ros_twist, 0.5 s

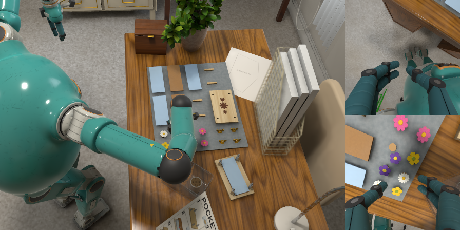R 362 -375 62, 0 -1 -100, -23 -97 1, 64, tips 0 -41 145, 12 40 146, -12 40 146. L 253 149 321, 0 1 -100, -26 -97 0, 14, tips 0 16 146, 12 -14 147, -12 -14 147. Base. Camera -173 -789 1271, 42 35 -84, 70 -71 5

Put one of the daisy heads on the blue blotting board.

right_twist: {linear: {x: -0.002, y: -0.002, z: -0.011}, angular: {x: 0.00, y: 0.00, z: 0.02}}
right_gripper: {position: 0.037}
right_thumb: {thumb_x: 0.000, thumb_y: 0.027, thumb_z: -0.002}
right_index: {index_x: 0.000, index_y: -0.025, index_z: 0.000}
right_middle: {middle_x: 0.000, middle_y: -0.026, middle_z: 0.000}
left_twist: {linear: {x: 0.000, y: 0.000, z: 0.000}, angular: {x: 0.00, y: 0.00, z: 0.00}}
left_gripper: {position: 0.014}
left_thumb: {thumb_x: 0.000, thumb_y: 0.000, thumb_z: 0.000}
left_index: {index_x: 0.000, index_y: 0.000, index_z: 0.000}
left_middle: {middle_x: 0.000, middle_y: 0.000, middle_z: 0.000}
cmd_vel: {linear: {x: 0.000, y: 0.000}, angular: {z: 0.000}}
